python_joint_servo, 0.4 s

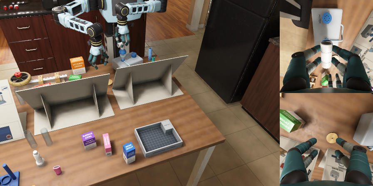R joints 85 60 -86 93 -93 90 102, 504 -321 1012, 1 0 -100, -36 93 0, 47, tips 19 -31 131, 19 32 131, -19 31 131, -19 -32 131. L joints 95 -8 -87 73 -86 93 96, 411 -131 1070, 0 -1 -100, 97 24 0, 21, tips 18 19 130, 19 -19 130, -19 -19 130, -19 19 130. Torso joints 755. Base. Camera 1576 -543 1731, -68 32 -66, 40 91 3
right.servo_j([1.491, 1.056, -1.497, 1.632, -1.615, 1.571, 1.781])
right.gripper.move(0.047)
right.move_thumb(0.019, -0.031, 0.131)
right.move_index(0.019, 0.032, 0.131)
right.move_middle(-0.019, 0.031, 0.131)
right.move_ring(-0.019, -0.032, 0.131)
left.servo_j([1.657, -0.143, -1.511, 1.276, -1.505, 1.627, 1.670])
left.gripper.move(0.021)
left.move_thumb(0.018, 0.019, 0.130)
left.move_index(0.019, -0.019, 0.130)
left.move_middle(-0.019, -0.019, 0.130)
left.move_ring(-0.019, 0.019, 0.130)
torso.move(0.755)
base.move(0.000, 0.000, 0.000)

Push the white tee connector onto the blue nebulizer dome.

right.servo_j([1.492, 1.059, -1.496, 1.638, -1.615, 1.572, 1.784])
right.move_index(0.019, 0.031, 0.131)
right.move_ring(-0.019, -0.033, 0.131)
left.servo_j([1.667, -0.143, -1.504, 1.279, -1.497, 1.637, 1.673])
left.gripper.move(0.007)
left.move_thumb(0.019, -0.002, 0.121)
left.move_index(0.019, 0.014, 0.112)
left.move_middle(-0.019, 0.015, 0.112)
left.move_ring(-0.019, -0.013, 0.114)
